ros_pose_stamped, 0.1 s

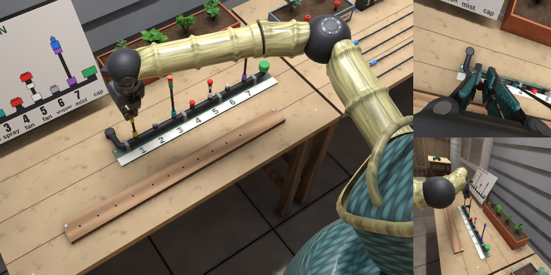R 792 208 164, 25 3 -97, 13 -99 0, 13. Camera -13 351 1159, 51 -25 -82, -44 -90 0
pose: {position: {x: 0.7920, y: 0.2076, z: 0.1640}, orientation: {x: -0.990, y: -0.064, z: -0.128, w: 0.008}}
gripper: {position: 0.0127}

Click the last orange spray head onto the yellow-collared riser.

pose: {position: {x: 0.7923, y: 0.2074, z: 0.1668}, orientation: {x: -0.990, y: -0.064, z: -0.129, w: 0.008}}
gripper: {position: 0.0003}
